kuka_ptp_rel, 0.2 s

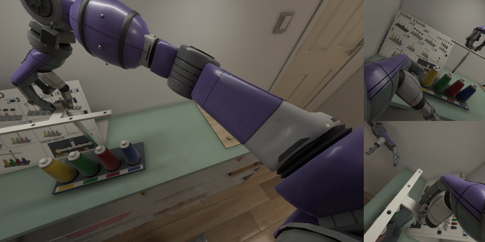R joints 115 4 -62 63 91 -80 -21, 552 126 284, -6 2 -100, 18 98 1, 19, tips 15 28 124, 23 62 125, 6 61 125, -10 43 56. L joints 132 120 -119 115 143 -41 -9, 354 358 175, 15 -85 -50, -99 -17 0, 96, tips 15 12 123, 21 -106 124, 4 -106 125, -13 -107 122. Torso joints 410. Base. Head -29 46. Camera 164 -39 492, 61 -34 -72, -48 -87 0

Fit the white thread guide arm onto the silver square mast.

R: PTP_REL {A1 -0.36, A2 0.09, A3 -0.10, A4 0.24, A5 -0.19, A6 0.23, A7 -0.01}
R: GRIP(3.6)
